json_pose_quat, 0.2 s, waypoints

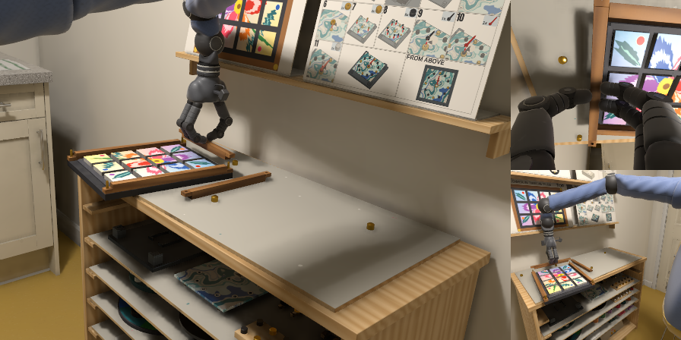R 881 -33 75, 0 1 -100, -93 36 1, 10, tips 0 -18 159, 15 15 160, -15 15 160. Base. Camera -245 -902 493, 80 50 -33, 55 -83 7
{"arm": {"position": [0.881, -0.033, 0.075], "rotation": [0.001, -0.567, 0.824, 0.005], "gripper": 0.010, "thumb": [0.000, -0.018, 0.159], "index": [0.015, 0.015, 0.160], "middle": [-0.015, 0.015, 0.160]}, "base": [0.000, 0.000, 0.000]}

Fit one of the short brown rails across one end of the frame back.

{"arm": {"position": [0.878, -0.033, 0.072], "rotation": [0.004, -0.563, 0.826, 0.003], "gripper": 0.000, "thumb": [0.000, -0.009, 0.152], "index": [0.015, 0.008, 0.157], "middle": [-0.015, 0.008, 0.157]}}
